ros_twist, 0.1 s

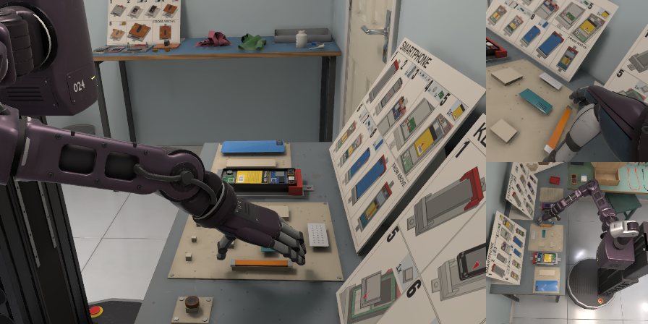R 489 -279 832, 2 25 -97, 99 13 5, 81, tips 13 -18 99, 17 96 100, 3 97 101, -11 98 98, -24 95 80. Base. Camera 547 -835 1234, -13 90 -41, 99 12 -4

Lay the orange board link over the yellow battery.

twist: {linear: {x: 0.001, y: 0.006, z: -0.047}, angular: {x: 0.00, y: 0.00, z: 0.00}}
gripper: {position: 0.081}
thumb: {thumb_x: 0.000, thumb_y: 0.000, thumb_z: 0.000}
index: {index_x: 0.000, index_y: 0.000, index_z: 0.000}
middle: {middle_x: 0.000, middle_y: 0.000, middle_z: 0.000}
ring: {ring_x: 0.000, ring_y: 0.000, ring_z: 0.000}
little: {little_x: 0.000, little_y: 0.000, little_z: 0.000}
cmd_vel: {linear: {x: 0.000, y: 0.000}, angular: {z: 0.00}}
